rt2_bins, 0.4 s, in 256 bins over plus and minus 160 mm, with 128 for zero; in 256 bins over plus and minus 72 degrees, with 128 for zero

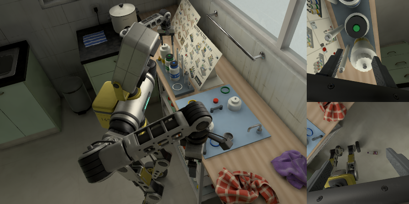R 368 -269 480, 0 0 -100, 0 -100 0, 110. L 36 688 241, 0 1 -100, -99 -12 0, 60. Base. Camera 412 -639 1158, -26 63 -74, 96 26 -12

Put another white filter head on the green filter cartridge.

0 128 128 128 128 128 128 0 182 72 129 128 127 149 117 128 128 128
